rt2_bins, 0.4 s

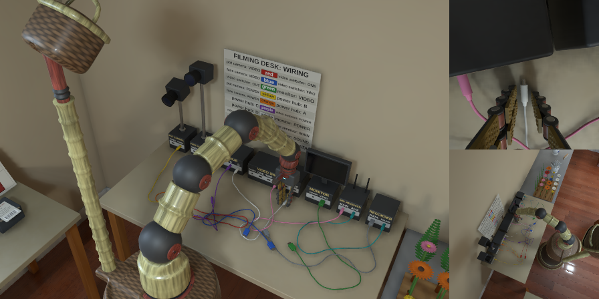R 701 -118 882, 0 0 -100, -16 -99 0, 24. Base. Camera -595 -626 2271, 66 41 -63, 52 -85 -1

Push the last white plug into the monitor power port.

0 128 128 128 128 128 128 255 128 128 128
